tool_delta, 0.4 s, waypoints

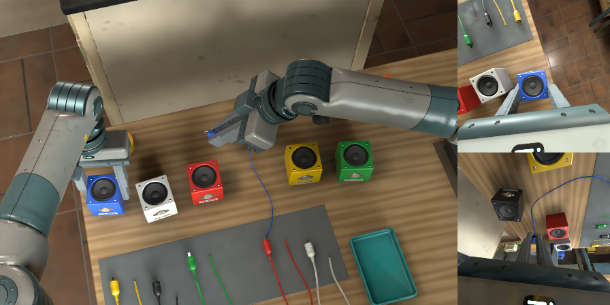R -42 1015 529, -56 82 12, -21 -1 -98, 13. L -257 1084 444, 1 99 -17, -100 0 -6, 60. Camera 1110, -2 90 44, 100 2 0

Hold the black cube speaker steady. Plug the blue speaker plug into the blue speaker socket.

R500500500500500500487 L505500468500500500489
